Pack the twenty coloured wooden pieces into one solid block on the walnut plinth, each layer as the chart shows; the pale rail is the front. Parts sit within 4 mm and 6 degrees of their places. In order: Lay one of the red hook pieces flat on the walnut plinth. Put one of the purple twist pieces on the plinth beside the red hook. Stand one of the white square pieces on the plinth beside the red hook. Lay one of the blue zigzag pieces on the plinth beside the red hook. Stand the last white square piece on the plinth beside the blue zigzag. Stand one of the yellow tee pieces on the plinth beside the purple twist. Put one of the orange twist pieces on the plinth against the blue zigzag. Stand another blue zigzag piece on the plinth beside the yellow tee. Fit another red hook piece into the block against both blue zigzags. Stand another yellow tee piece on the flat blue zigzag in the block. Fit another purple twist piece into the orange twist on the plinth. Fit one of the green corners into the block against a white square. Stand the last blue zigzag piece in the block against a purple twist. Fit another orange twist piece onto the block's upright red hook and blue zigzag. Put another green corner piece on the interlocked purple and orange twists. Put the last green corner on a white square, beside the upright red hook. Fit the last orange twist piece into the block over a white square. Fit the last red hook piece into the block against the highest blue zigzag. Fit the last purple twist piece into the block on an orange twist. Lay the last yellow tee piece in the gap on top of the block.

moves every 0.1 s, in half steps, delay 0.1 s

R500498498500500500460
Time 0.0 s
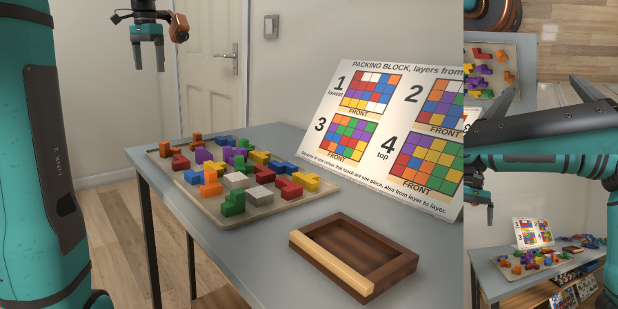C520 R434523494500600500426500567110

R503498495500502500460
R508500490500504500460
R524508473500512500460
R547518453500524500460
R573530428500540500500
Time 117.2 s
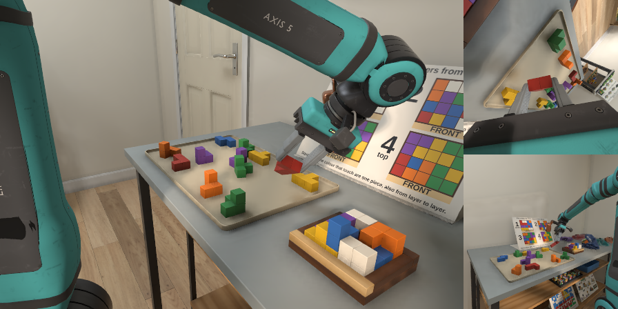C520 R528557388448579531415447492042

R537464396420540508500
R537464396419542502500
R538462396420544498500
R539462398420544494500
R539462398423546491500
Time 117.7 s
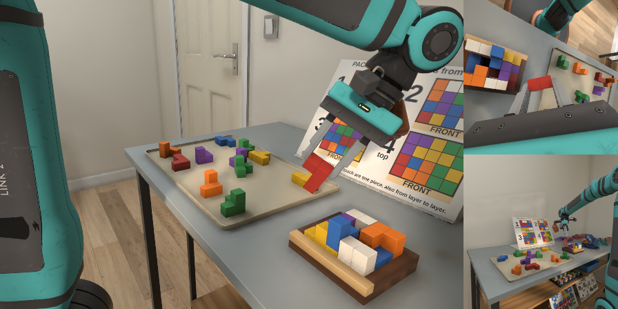C520 R536550366449586499424455547042

R536464402427544489500
R533466411432542485500
R526474428445534487500
R519486446457524489500
R511502468475512494500
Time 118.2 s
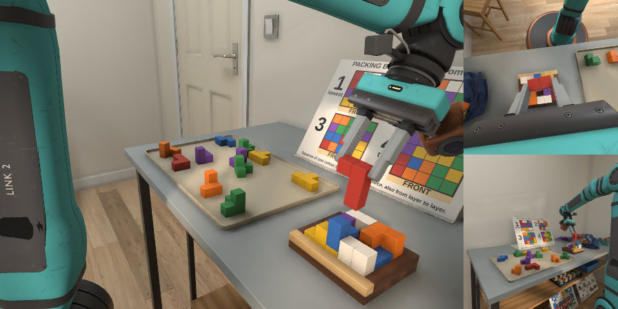C520 R543543348451583474443492582042

R503512483487506496500
R499512496
hold
R498500500
hold
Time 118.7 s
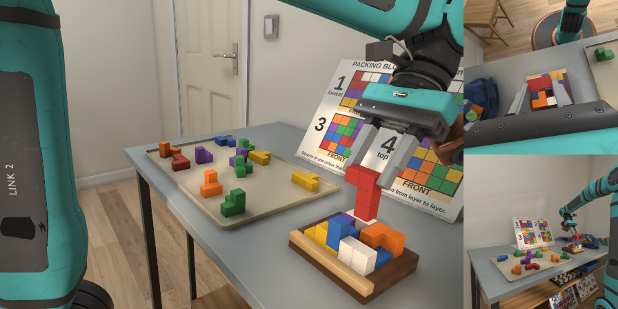C520 R544545345452582469446500584042

hold
R498500498
R498504498
R498510498
R498512498
R498512498
R498512498
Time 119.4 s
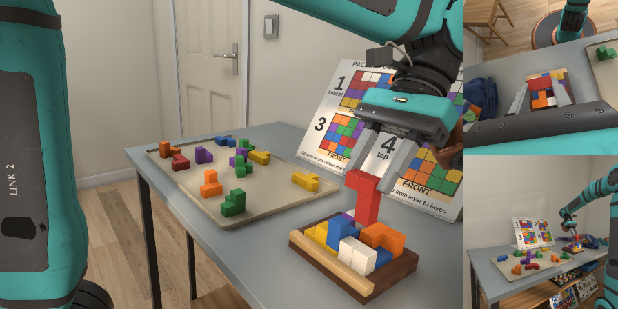C520 R544547345452582469446500584042

R498512500
R498512500
R498512500
R498512500
R498512500
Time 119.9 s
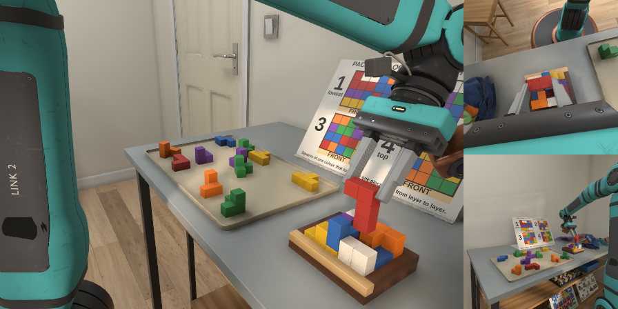C520 R545550344452582469446500584042

R498512500
R498512500
R496512501
R496512501
R496512501
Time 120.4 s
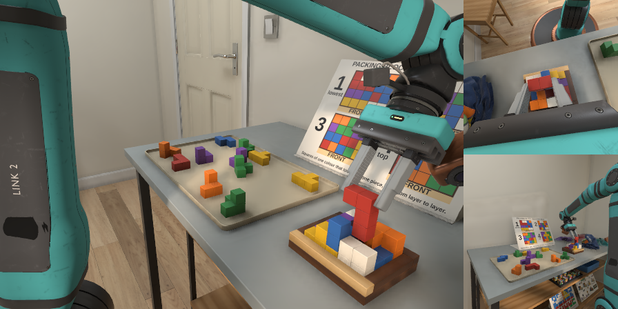C520 R545553345452582469446500584042

R498512500
R498512500
R498512500
R496512501
R496512501
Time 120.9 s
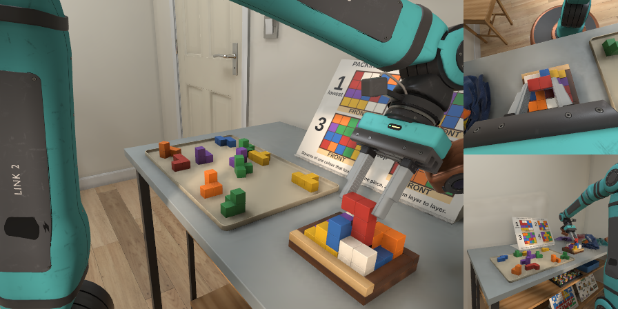C520 R544556345452582469446500584042

R496514501
R498514500
R498514500
R498512498
R498512500
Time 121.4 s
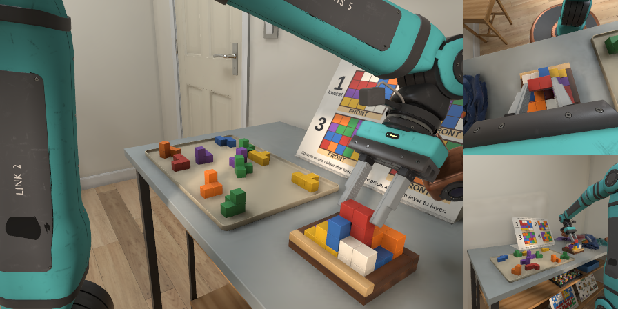C520 R544559345452582469446500584042

R498512498
R498512500
R498512500
R498510500
R496508501
